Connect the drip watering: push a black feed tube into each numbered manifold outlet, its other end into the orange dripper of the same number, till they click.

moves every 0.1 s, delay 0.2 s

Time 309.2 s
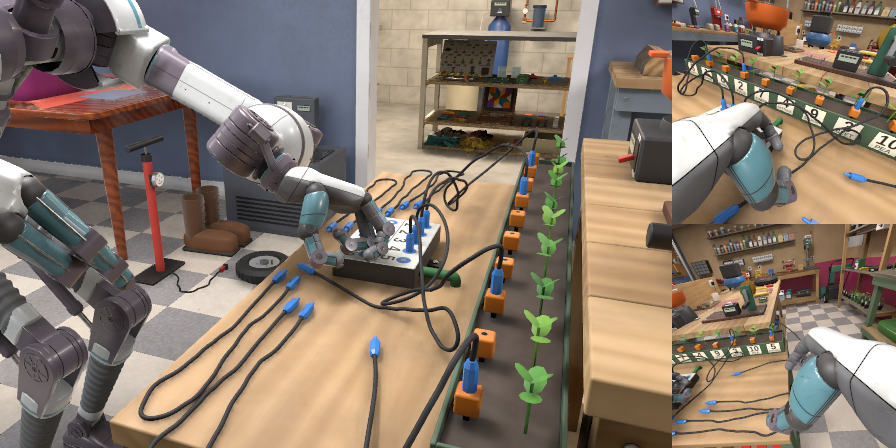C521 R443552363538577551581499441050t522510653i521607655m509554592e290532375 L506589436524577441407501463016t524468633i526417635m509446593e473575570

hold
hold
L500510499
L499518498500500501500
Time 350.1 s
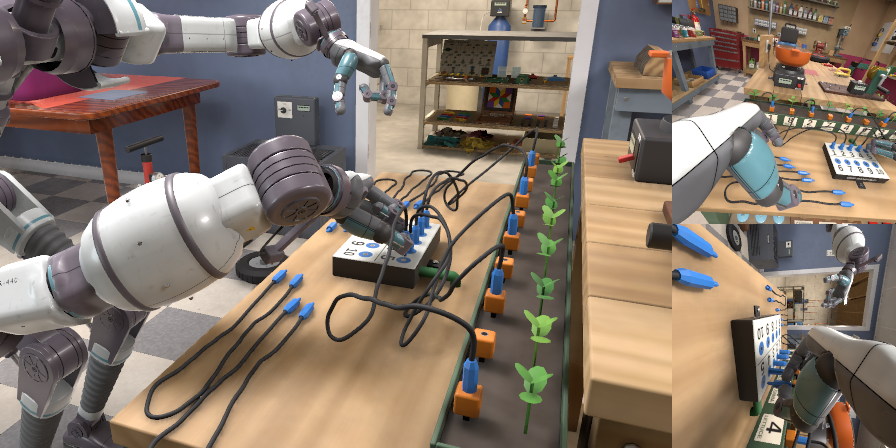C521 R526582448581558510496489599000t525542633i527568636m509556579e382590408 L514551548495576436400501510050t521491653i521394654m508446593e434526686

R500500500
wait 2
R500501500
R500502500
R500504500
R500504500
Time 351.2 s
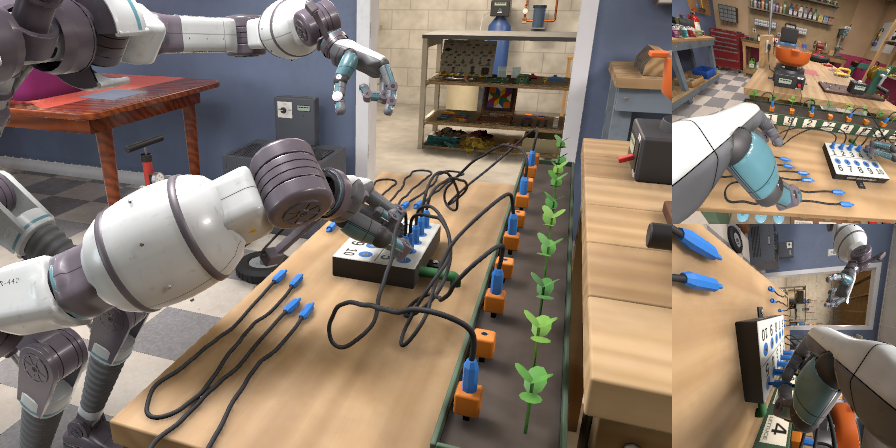C521 R526584448580559510496489599000t525542633i527568636m509556579e382590408 L514551548495576435400501510050t521491653i521394654m508446593e434526686

Rt501509496i502491495
Rt501511495i502490494
Rt502514494i503487492
Rt503520490i504481488
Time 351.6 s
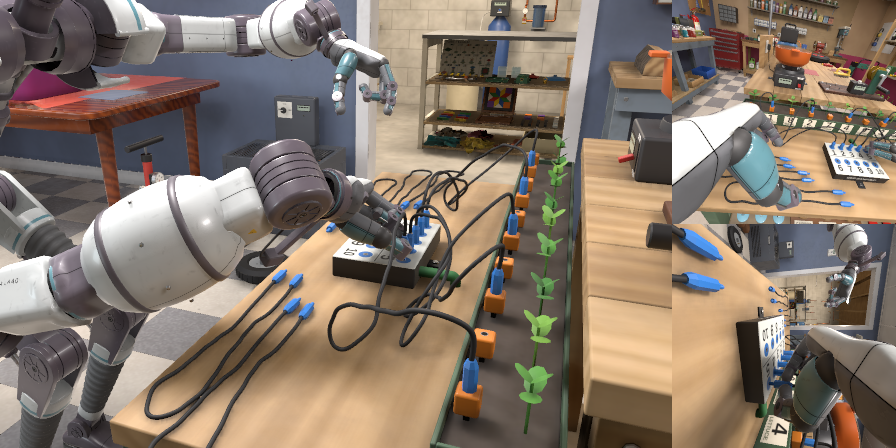C521 R526584449580559510496489599000t524542633i527568636m509556579e382590408 L514551548495576435400501510050t521491653i521394654m508446593e434526686

R501503500t503521489i503480487
Ri503479486
R500504500501500501500t504521489
R500505499503500501500
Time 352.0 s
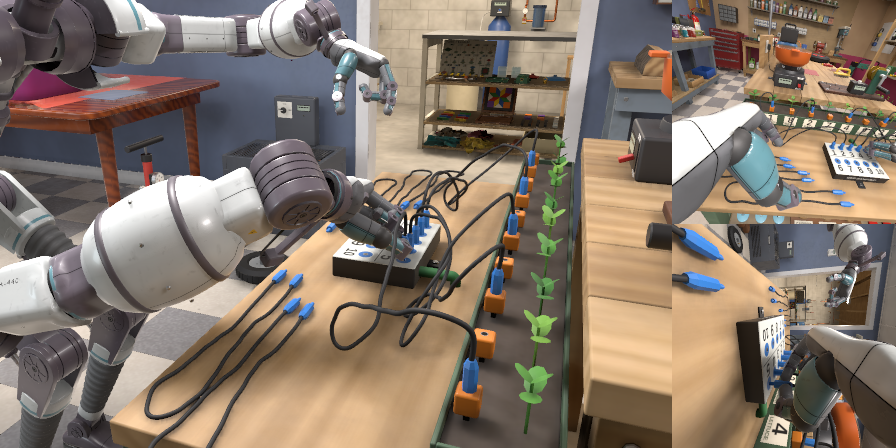C521 R526584448580559510496489599000t524543633i528568636m509556579e382590408 L514551548495576435400501510050t521491653i521394654m508446593e434526686

R501507500503500501500
R501507500502500500500
hold
hold
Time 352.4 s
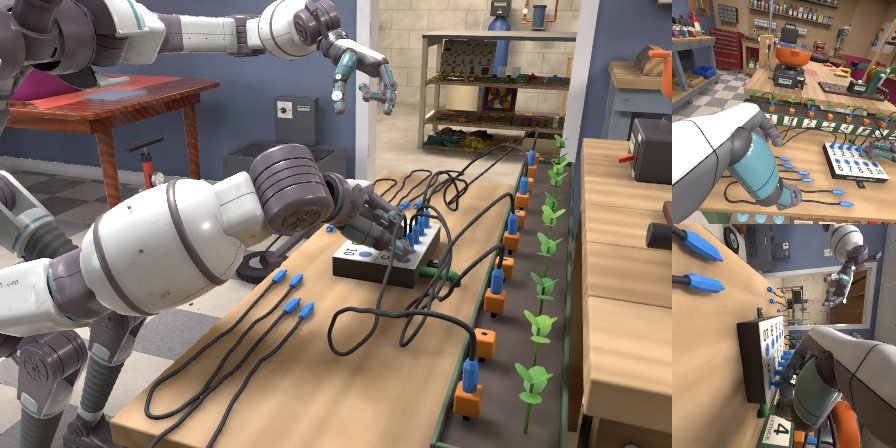C521 R525585448580559511496486599000t523543633i527568636m509556579e382591409 L514551548495576435400501510050t521491653i521394654m508446593e434526686

hold
hold
R501508500502500501500t506527484i506473480
R501510500504499501500t506529483i507472479
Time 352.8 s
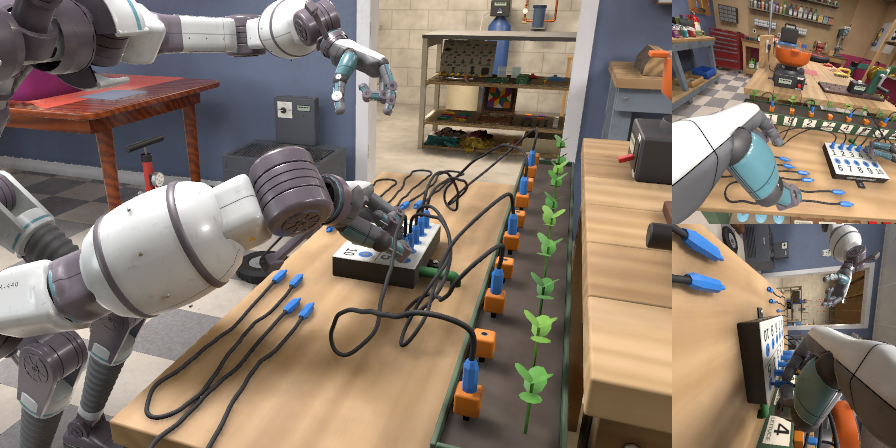C521 R525585448580559512496485599000t523543633i527568636m509556579e382591409 L514551548495576435400501510050t521491653i521394654m508446593e434526686

R501511500504499501500i507472478
R501512500504500502500
R501514500504500502500
R501515501504500501500
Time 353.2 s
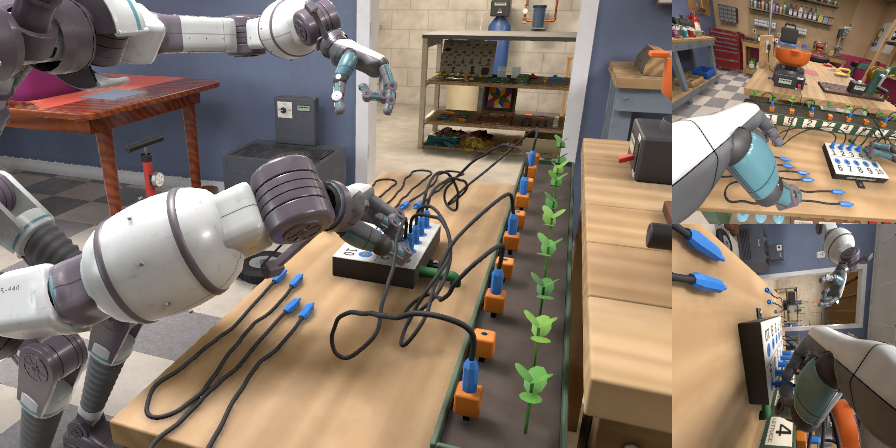C521 R525586448579559515496481598000t523543633i527568637m509556579e382592410 L514551548495576435400501510050t521491653i521394654m508446593e434526686

R501517501504500501500
R501517501504500502500
R501516501503500502500
hold
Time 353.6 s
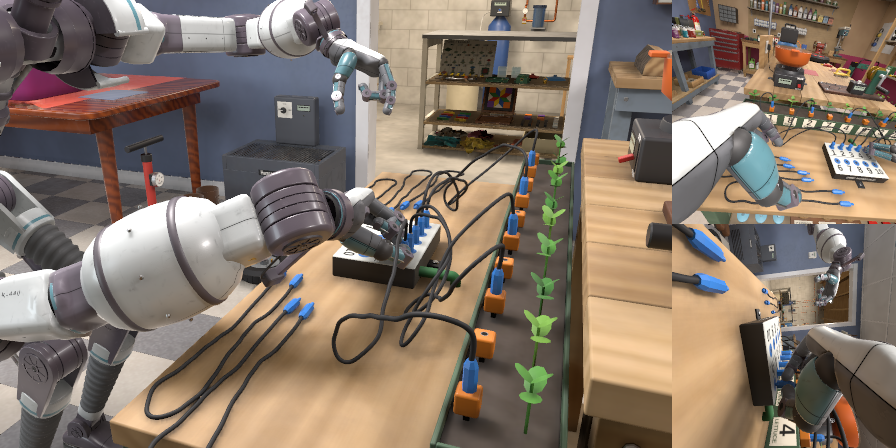C521 R525587448579559518496475597000t520544632i527569637m509556579e382594411 L514551548495576435400501510050t521491653i521394654m508446593e434526686

Rt509529483
hold
hold
R501512502501500501500
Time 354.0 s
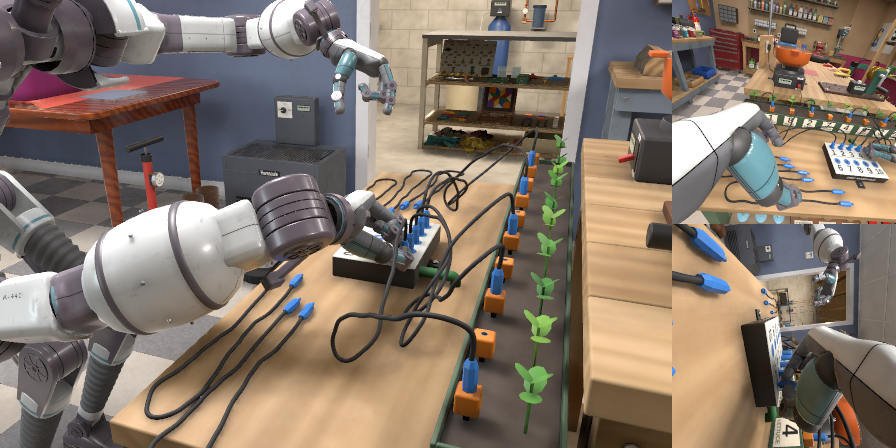C521 R525588448578559519496473596000t518544633i527569637m509556579e382595412 L514551548495576435400501510050t521491653i521394654m508446593e434526686

hold
R501512503502499501500
Re498503501
R501513503
hold
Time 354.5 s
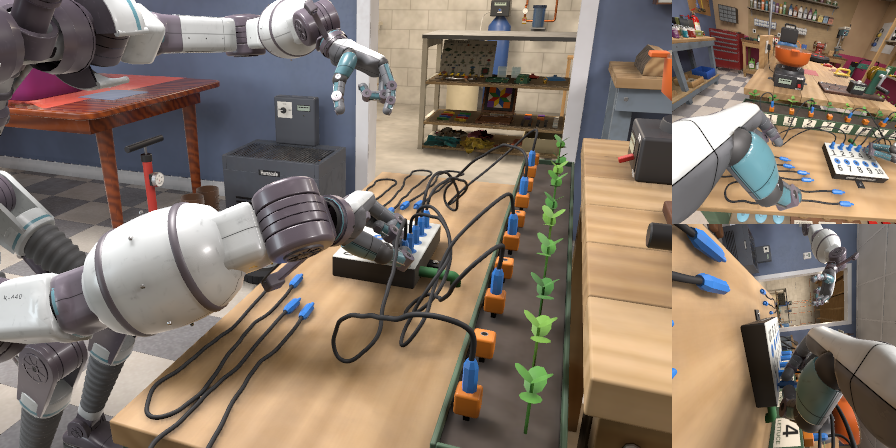C521 R525588448578559521496472596000t518544632i527569637m509556579e382595412 L514551548495576435400501510050t521491653i521394654m508446593e434526686

R501513503
hold
hold
hold
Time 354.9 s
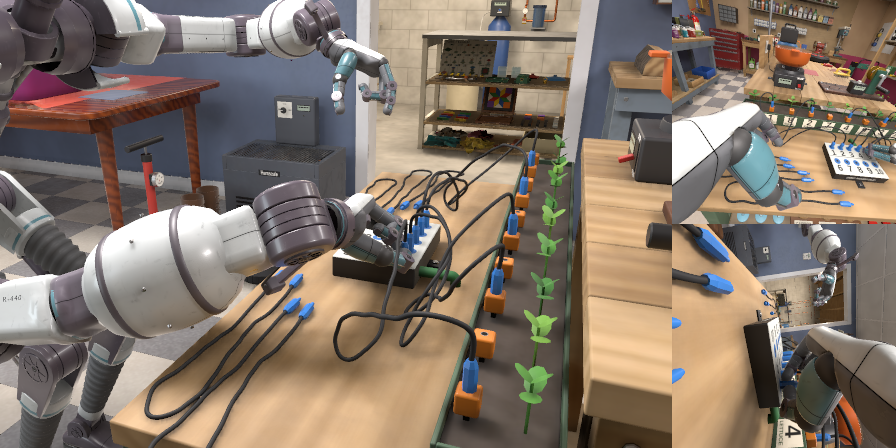C521 R525589448578559521496472596000t517544632i527569637m509556579e381595412 L514551548495576435400501510050t521491653i521394654m508446593e434526686

R501505501t508519490i505480487
R500501499t502505498i501495497
R500500499t500499500i500501500
R500499498
R499497498t500499500i500501500
R497495498t500499500i500501500
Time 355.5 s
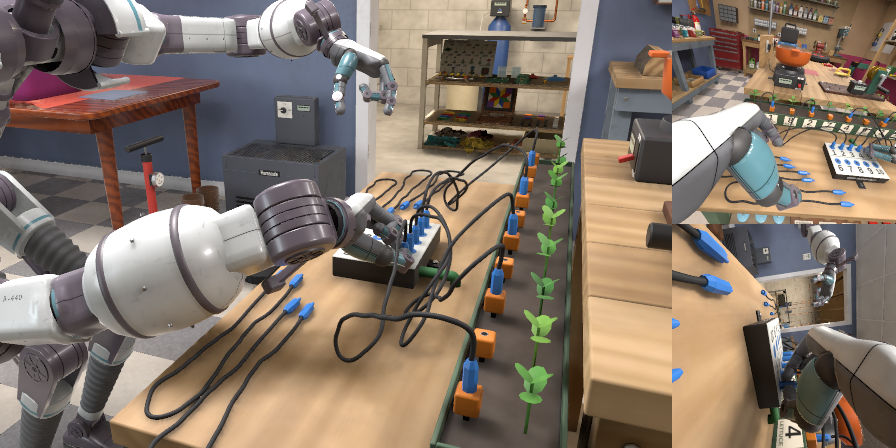C521 R525589448578559521496471596000t517543633i527569636m509556579e381595411 L514551548495576435400501510050t521491653i521394654m508446593e434526686

R493492497t500496500i499503500
R489490495t503493500i499509498m500499505
R483485492t505491500i499512497m500498509
R479481489501501500500t505489502i499512498m500498509
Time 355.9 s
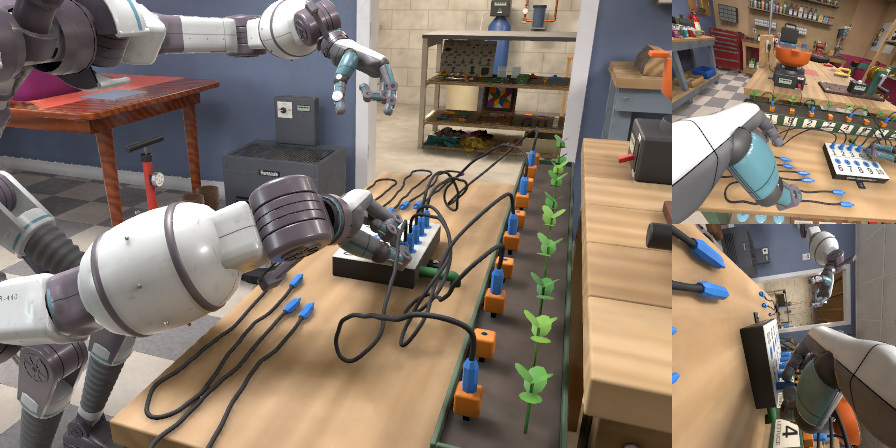C521 R524587448578559521496471596002t517542632i527572637m509556579e380594410 L514551548494576435400501510050t521491653i521394654m508446593e434526686

R480484486505504504500t504489503i499509500m500500507
R484489485509508508500t502489503i499508501m500501505
R489494486511510510500t500490507i498509504m500501504
R491497487511510510500t497490512i498509509
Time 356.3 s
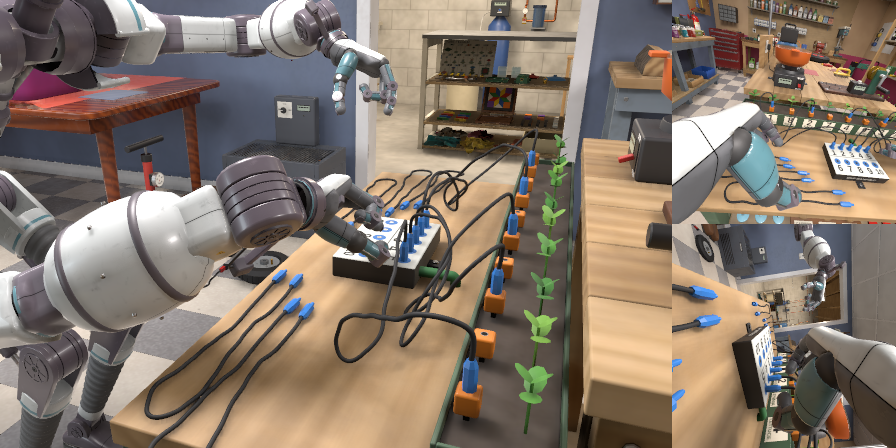C521 R516580443577560520499469595020t523529634i525586635m509554589e374593405 L514551548494576435400501510050t521491653i521394654m508446593e434526686

R492498488511510510500t498492514i497508513
R493498489511511510500t500492511i498510515
R494499489511511510500t501492506e487496492
R494500489511511511500t501495503i500504504
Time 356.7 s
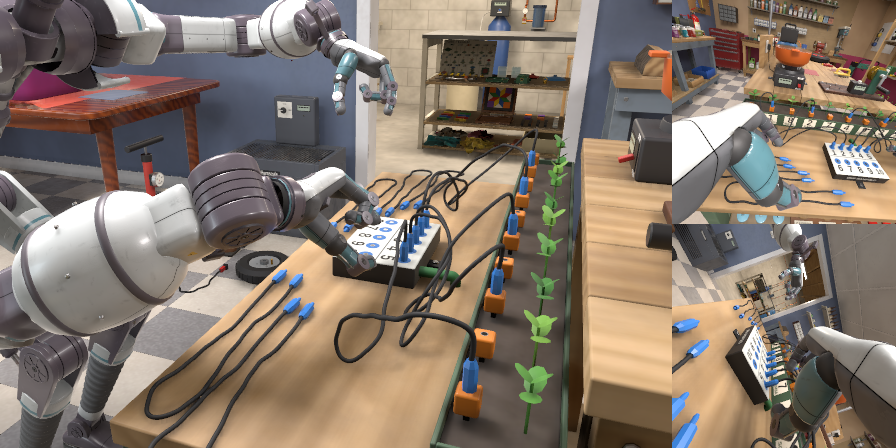C521 R511578437570568520519455587040t521516647i522598645m509555593e368593402 L514551548494576435400501510050t521491653i521394654m508446593e434526686

R494501490511510511500t501499501
R495501490511510510500
R495500490511511510500t499501499
R495500491511511510500
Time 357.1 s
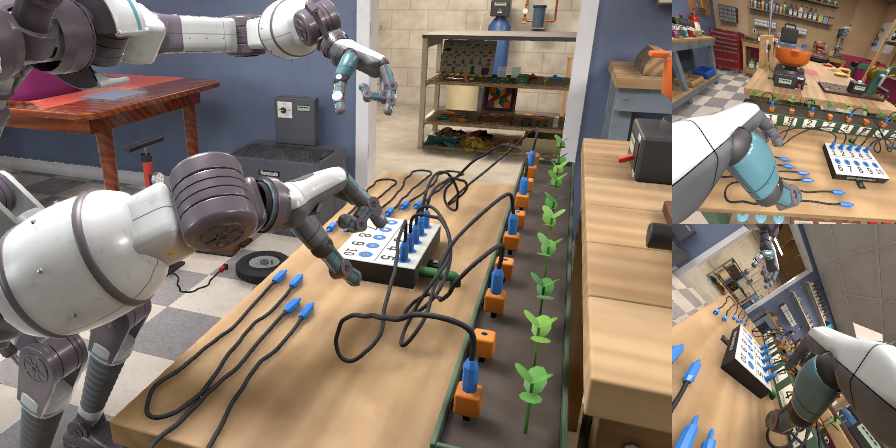C521 R508578433562576521541447574051t522509654i521606655m509555593e363591399 L514551548495576435400501510050t521491653i521394654m508446593e434526686

R495501491511511510500
R495501490511511510500
R495501490511511510500
R495501491511511510500
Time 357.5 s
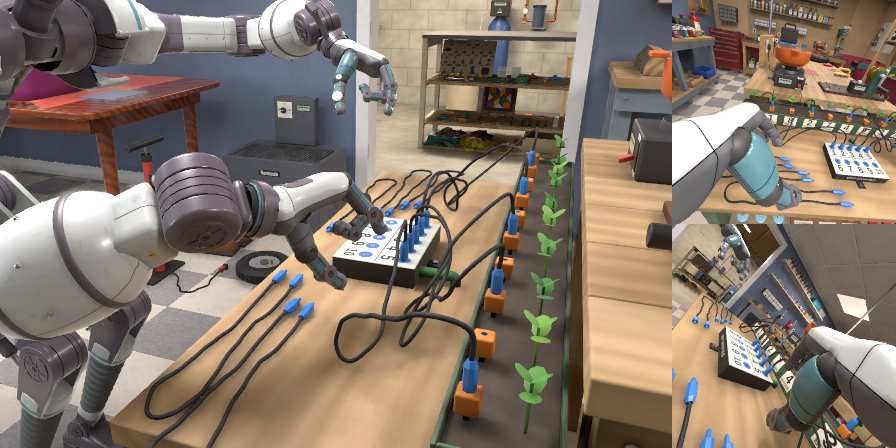C521 R506579429553581524560444557050t521510653i521606655m509555593e359590397 L514551548494576435400501510050t521491653i521394654m508446593e434526686

R495501491511511510500
R495501491511510510500
R495501491511510511500
R495500490511511511500
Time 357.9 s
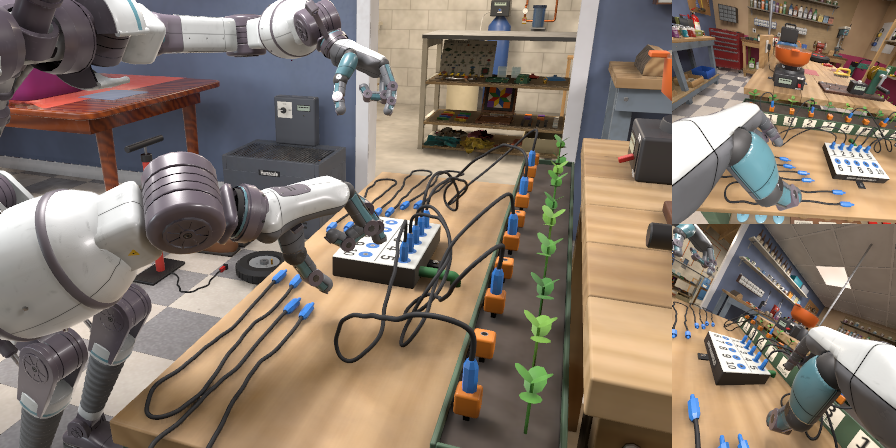C521 R503579425545584530576446536050t521510653i521606655m509555593e355589395 L514551548494576435400501510050t521491653i521394654m508446593e434526686

R495500490511511510500
R494501491511511510500
R494502491511511510500
R495502490511511510500
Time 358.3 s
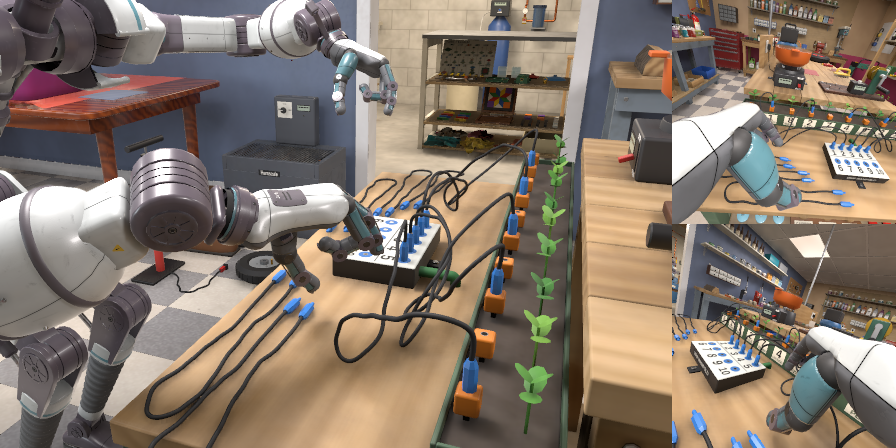C521 R500580421537585538588455514050t521510653i521606655m509555593e353587393 L514551548494576435400501510050t521491653i521394654m508446593e434526686

R494502489511510511500
R494503489510510511500
R494504489510511511500
R494506489511511510500
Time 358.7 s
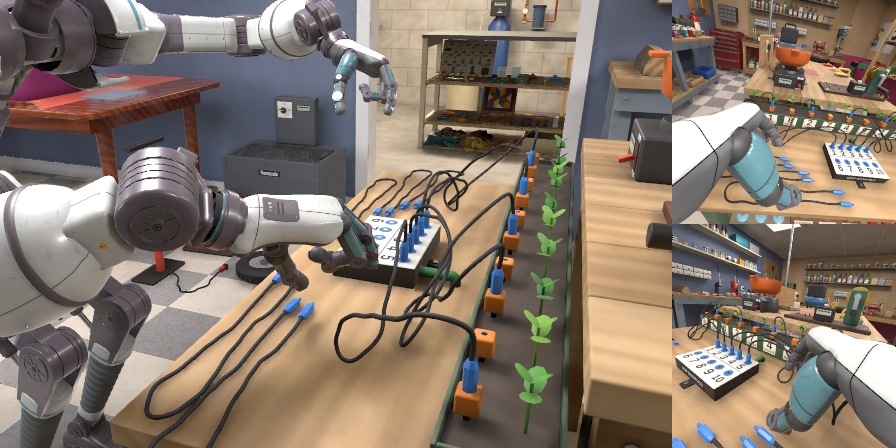C521 R498580417531583547595469493050t521510653i521606655m509555593e350586391 L514551548494576435400501510050t521491653i521394654m508446593e434526686

R493508488511511510500
R493511489510510510500
R494516490507507508500
R496518493504504504500
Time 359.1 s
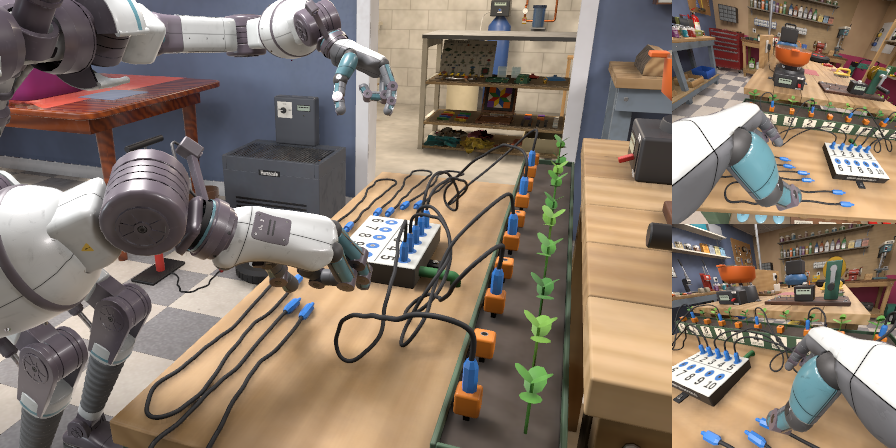C521 R495583413526579556596487474050t521510653i521606655m509555593e348585390 L514551548494576435400501510050t521491653i521394654m508446593e434526686

R498513496
hold
R500500500500500500500
hold
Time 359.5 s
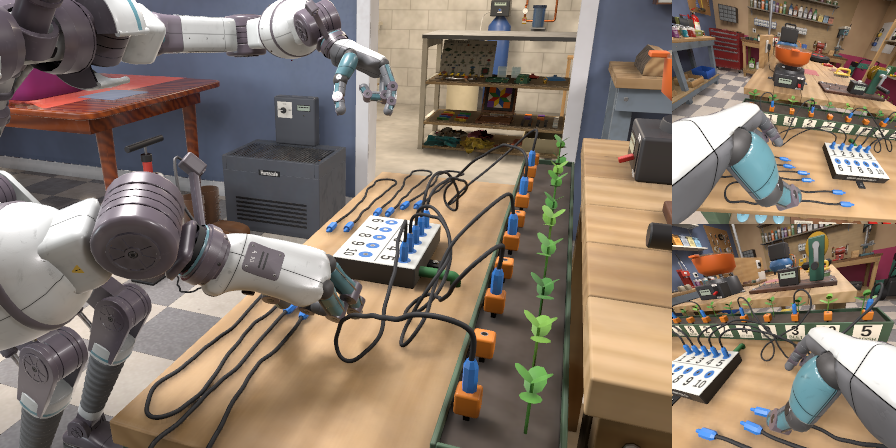C521 R493589410525576560594496466050t521510653i521606655m509555593e346586391 L514551548494576435400501510050t521491653i521394654m508446593e434526686

R501500501
R504504507500501501500
R508507514
R507510512
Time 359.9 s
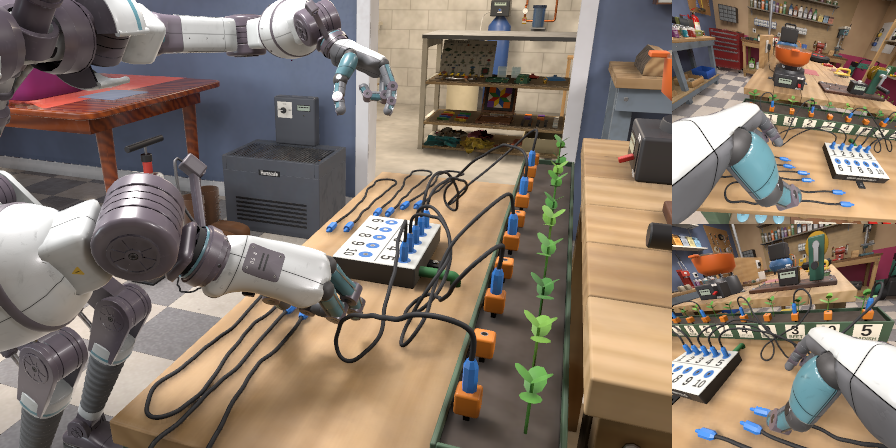C521 R493589410525576560594496466050t521510653i521606655m509555593e346586391 L514551548495576435400501510050t521491653i521394654m508446593e434526686

R503511506499500500500
R500510502
R500508500500501500500
R504505496500503500500
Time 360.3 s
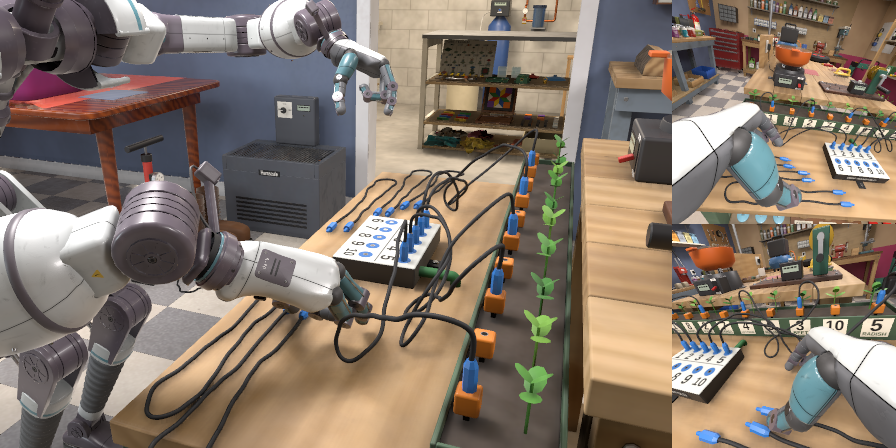C521 R495593414524577559594497465050t521510653i521606655m509555593e348588393 L514551548494576435400501510050t521491653i521394654m508446593e434526686

R507502493500506500500
R511501490500511500500
R512501489500515500500
R511501494499514500500
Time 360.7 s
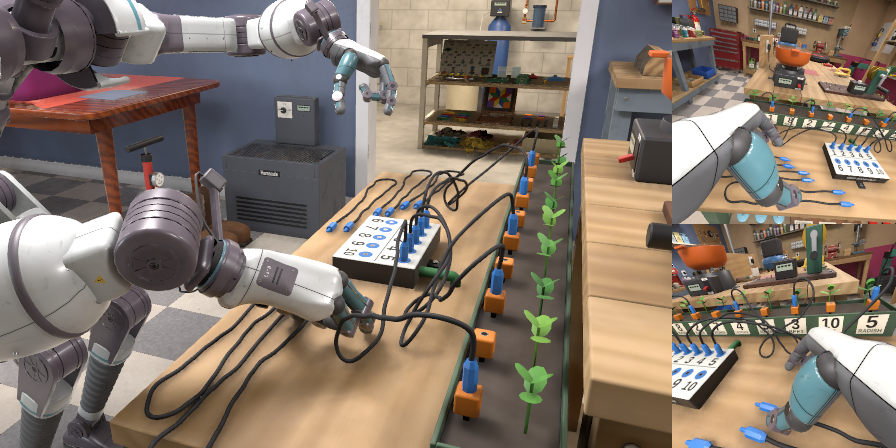C521 R497595412528577558591497459051t522509653i521606655m509555593e348589393 L514551548495576435400501510050t521491653i521394654m508446593e434526686

R508500500499511500500t499501501
R505500503499506499500
R502501501
Rt498501500
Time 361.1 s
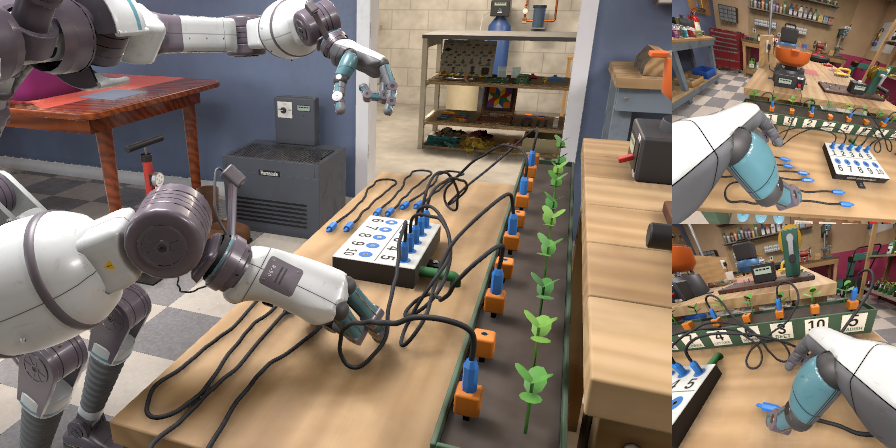C521 R502595410538577552582497443050t522509653i521606655m509555593e350592396 L514551548495576436400501510050t521491653i521394654m508446593e434526686

R500501500500500500500
hold
R500502501t499500500i500499500
R499503503500501500500t499503499i500495495
R497504506500502500500t500505496i501492490
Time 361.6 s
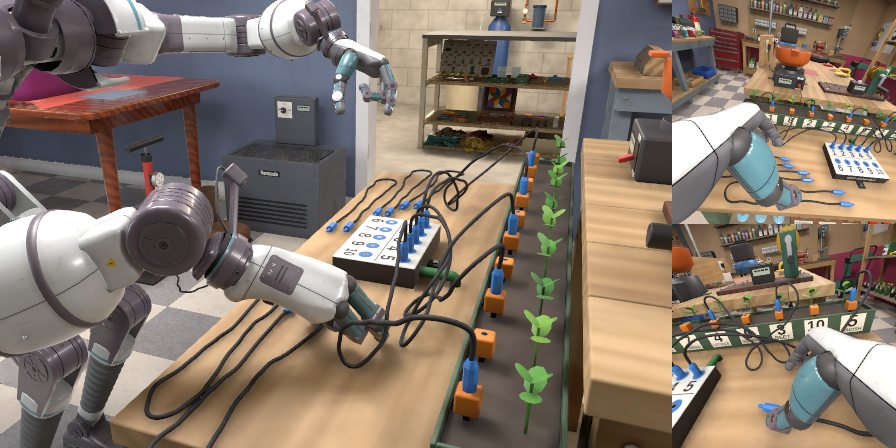C521 R502595410539577551582497443051t522509654i521606655m509555593e350592396 L514551548495576435400501510050t521491653i521394654m508446593e434526686

R497508509500503501500t501509489i502491485
R497511510500504501500t502511483i503492486
R496510509500504500500t501508484i502492491
R495505507500504500500t500507490i501491496e493504502
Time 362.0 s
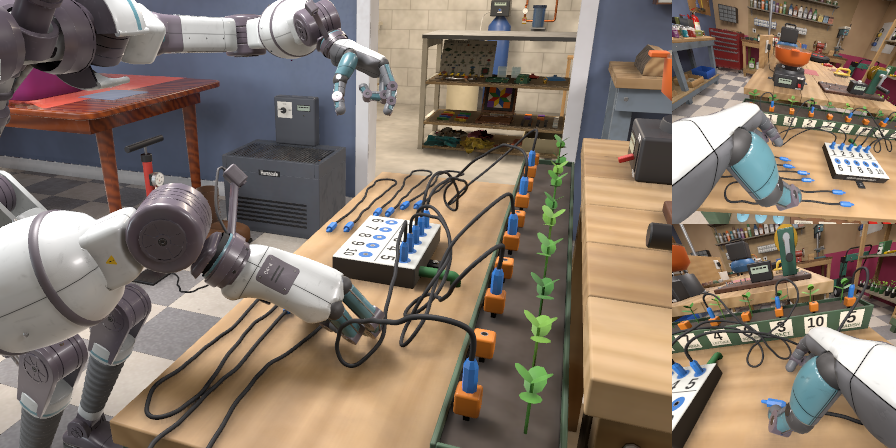C521 R501597412539577550580498440036t524518646i523595641m509555593e349594397 L514551548495576435400501510050t521491653i521394654m508446593e434526686

R493503506501503501500t500508496i501497499
R493502506501502501500t500509499i501497500
R496503504t500498502
R499505501t501501499i501492498m500500497
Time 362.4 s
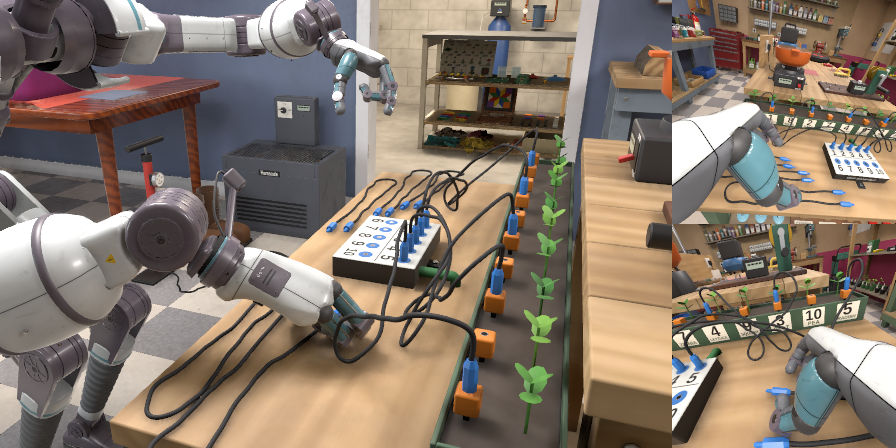C521 R499599415542577549577499436022t524528633i525587635m509555593e346596398 L514551548494576435400501510050t521491653i521394654m508446593e434526686

Rt500500499i500498500m500499500
R500503500t499503499m500500501
Rt499505499i500497499m500500499
Rt500509498i501491497m500499496
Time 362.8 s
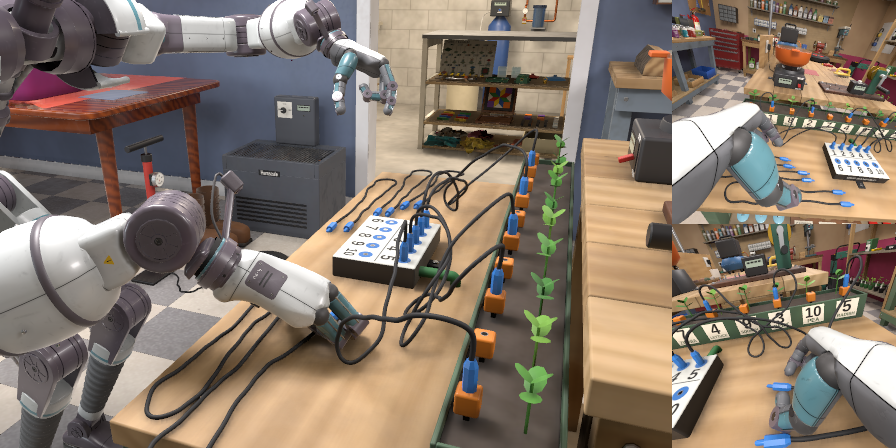C521 R498600416542577549576500435018t525530633i526582635m509554592e345597399 L514551548495576435400501510050t521491653i521394654m508446593e434526686

Rt499501501i500502501m500500501
R500501500500502500500t499499502i500502502
R499500502500508500500t499501502i500499502
R497500503500513500500t499503501
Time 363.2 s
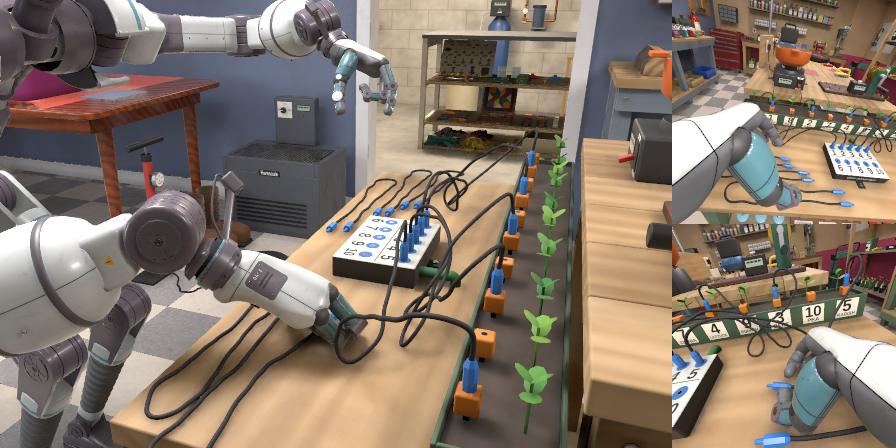C521 R498600416542577549576500435011t525536632i526580634m509554591e345597399 L514551548495576435400501510050t521491653i521394654m508446593e434526686

R497500504499516500500t499503500i500495500
R498500503499515500500t499503500i500495500
R499502502500510500500i500495500
R500503501t500503500i501495500
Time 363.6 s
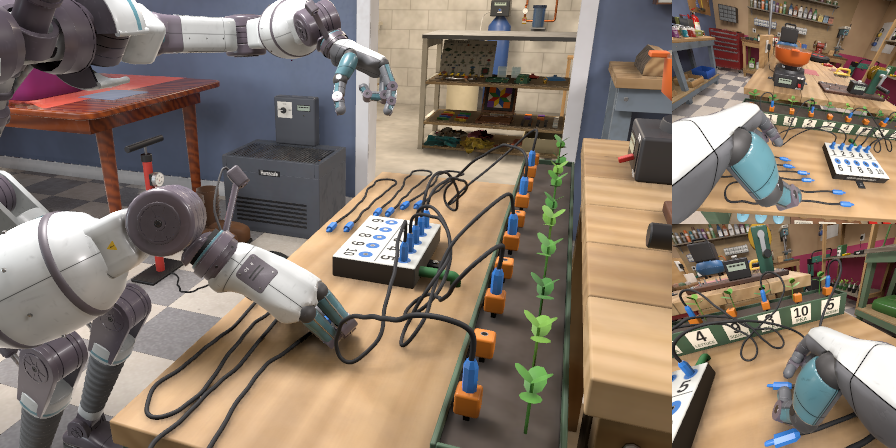C521 R497600416550577540563499422006t525539633i526576635m509554593e345601403 L514551548494576435400501510050t521491653i521394654m508446593e434526686

Rt500503501i501495500
Rt500503501i501495500
Rt499500500i500499499
Rt500505498i501495497m500500498
